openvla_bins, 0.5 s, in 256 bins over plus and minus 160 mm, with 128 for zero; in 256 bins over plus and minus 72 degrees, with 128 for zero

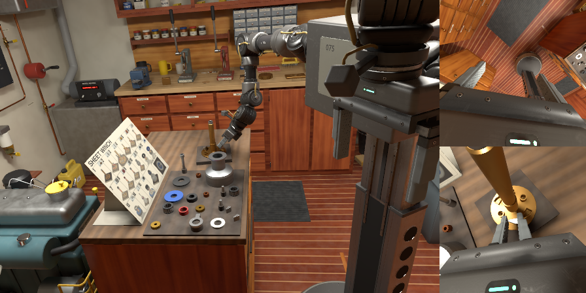R 8 -12 1597, -52 62 59, 39 -44 81, 20. L 196 27 420, 8 89 44, -39 -38 84, 110. Base. Camera 771, -9 -89 -44

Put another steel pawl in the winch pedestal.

127 130 130 128 128 128 27 128 128 128 128 128 128 255 128 128 128
